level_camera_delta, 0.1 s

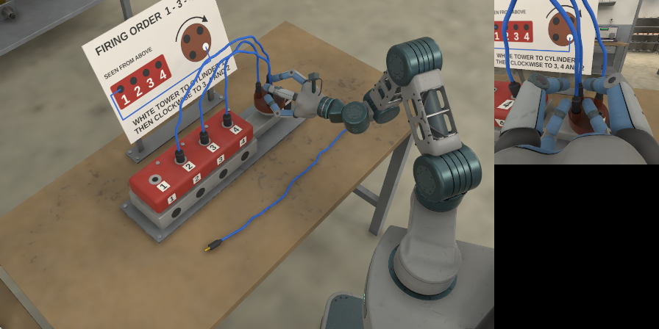R 55 1037 1106, -83 9 55, 45 70 56, 37, tips 0 -28 158, 28 0 157, 0 28 158, -28 0 158. Base. Camera 1214, -2 78 62, 100 2 0

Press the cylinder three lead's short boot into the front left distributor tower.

R498499501499500500499t500500500i500500501m500500500r500500500 B500500500
